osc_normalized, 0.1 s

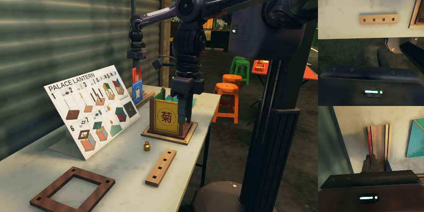R 551 -486 981, 1 0 -100, -88 47 -1, 2. L 432 343 1031, 0 0 -100, -56 -83 0, 34. Base. Camera 577 909 1295, -11 -92 -37, -99 12 2

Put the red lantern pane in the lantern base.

[-0.026, 0.042, 0.158, 0.000, 0.000, 0.000, 1.00, -0.002, -0.001, 0.001, 0.000, 0.000, 0.000, 0.38, 0.000, 0.000, 0.000]
